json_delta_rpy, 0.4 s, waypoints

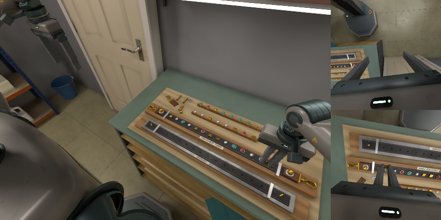R 489 -432 89, 1 0 -100, 7 100 0, 13. L 401 397 334, 0 0 -100, 0 100 0, 128. Base. Camera 118 -285 666, 54 39 -74, 51 -86 -8

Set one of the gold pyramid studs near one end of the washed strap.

{"right": {"position": {"x": -65.3, "y": -14.5, "z": -2.4}, "rotation": {"roll": 0.2, "pitch": 0.5, "yaw": 0.0}, "grip": 0.00}, "left": {"position": {"x": 0.0, "y": 0.2, "z": -0.1}}}
